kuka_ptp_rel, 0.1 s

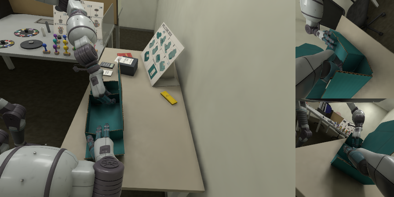R joints 72 35 -40 49 100 -92 -100, 769 -322 745, -5 22 -97, -16 96 22, 36, tips 73 128 92, 38 179 118, 7 190 126. L joints 96 33 -99 99 41 -40 -7, 751 -15 780, 52 20 -83, -15 98 13, 0, tips 21 -47 153, 29 -65 153, 6 -64 153. Torso joints 462. Base. Camera 871 -649 1384, 9 74 -67, 99 -2 11

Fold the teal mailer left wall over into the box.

R: PTP_REL {A1 0.33, A2 -0.54, A3 -0.11, A4 -1.33, A5 -0.23, A6 -0.04, A7 -0.75}
R: GRIP(35.3)
R: SET_middle({middle_x -0.3, middle_y 0.9, middle_z -1.5})
L: PTP_REL {A1 0.01, A2 -0.05, A3 -0.02, A4 -0.12, A5 0.09, A6 0.05, A7 -0.07}
L: GRIP(0.4)
